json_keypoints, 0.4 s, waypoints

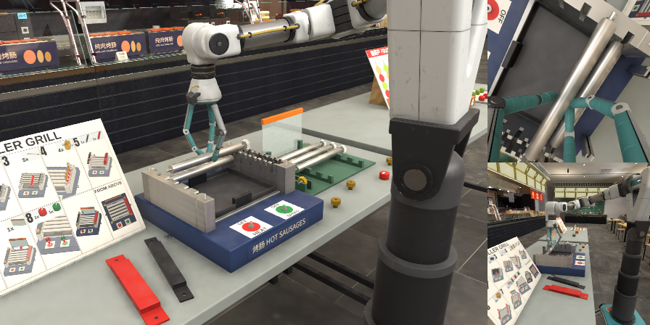R 572 -126 934, 0 0 -100, 99 -15 0, 12, tips 0 -26 198, 5 4 199, -4 4 199. Base. Camera -140 641 1326, 57 -73 -37, -80 -61 -2
{"arm": {"points": [572.1, -125.7, 1054.1, 556.3, -123.4, 934.1, 588.3, -128.2, 934.1], "thumb": [0.0, -26.3, 198.4], "index": [4.5, 3.9, 198.9], "middle": [-3.8, 3.9, 199.2]}, "base": [0.0, 0.0, 0.000]}

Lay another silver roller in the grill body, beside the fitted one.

{"arm": {"points": [571.9, -126.8, 1019.1, 553.3, -124.0, 899.0, 590.8, -129.4, 899.1], "thumb": [0.0, -11.0, 194.3], "index": [-13.9, -8.1, 189.8], "middle": [15.3, -8.8, 189.3]}}
